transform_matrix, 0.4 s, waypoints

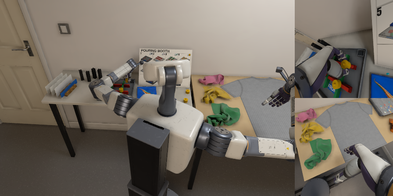R 540 -392 1075, -24 49 -84, 85 -31 -42, 96, tips 15 -12 123, 21 106 124, 4 106 125, -13 107 122, -28 104 102. L 580 571 880, 0 1 -100, -40 -92 -1, 24, tips 14 -25 124, 24 -64 126, 7 -64 125, -10 -42 56, -22 -41 51. Base. Camera -534 -234 1846, 67 37 -65, 48 -88 -1
right matrix: 0.466 0.853 -0.236 0.540 0.816 -0.312 0.487 -0.392 0.342 -0.420 -0.841 1.075; gripper: 0.096; thumb: 0.015 -0.012 0.123; index: 0.021 0.106 0.124; middle: 0.004 0.106 0.125; ring: -0.013 0.107 0.122; little: -0.028 0.104 0.102
left matrix: 0.916 -0.401 0.003 0.580 -0.401 -0.916 0.006 0.571 0.000 -0.007 -1.000 0.880; gripper: 0.024; thumb: 0.014 -0.025 0.124; index: 0.024 -0.064 0.126; middle: 0.007 -0.064 0.125; ring: -0.010 -0.042 0.056; little: -0.022 -0.041 0.051
base: 0.000 0.000 0.000

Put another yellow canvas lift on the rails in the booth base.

right matrix: 0.467 0.852 -0.236 0.541 0.816 -0.312 0.487 -0.392 0.341 -0.420 -0.841 1.075
left matrix: 0.942 -0.335 0.007 0.564 -0.335 -0.942 0.015 0.608 0.002 -0.017 -1.000 0.868; gripper: 0.009; thumb: 0.016 -0.040 0.121; index: 0.022 -0.054 0.123; middle: 0.006 -0.058 0.122; ring: -0.010 -0.041 0.056; little: -0.021 -0.041 0.052
